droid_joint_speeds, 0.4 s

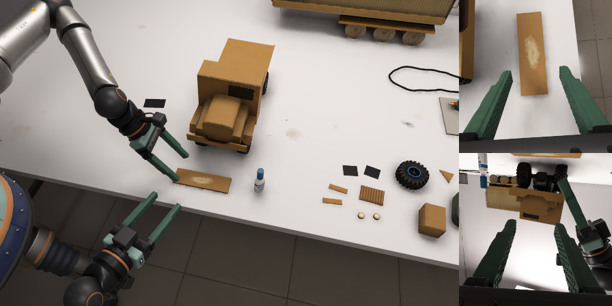R joints 52 15 -84 95 -154 8 -152, 410 207 124, 25 96 -14, -97 26 1, 50. L joints 83 92 -107 135 43 -52 -120, 387 347 64, 55 0 -83, 1 -100 1, 62. Torso joints 282. Camera 648 -109 779, -16 58 -80, 97 24 -2

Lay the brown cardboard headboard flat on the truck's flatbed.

[0.00, 0.00, 0.00, 0.00, 0.00, 0.00, 0.00, 0.38, -0.16, -0.16, -0.10, -0.24, -0.25, 0.22, 0.20, 0.23, 0.000]
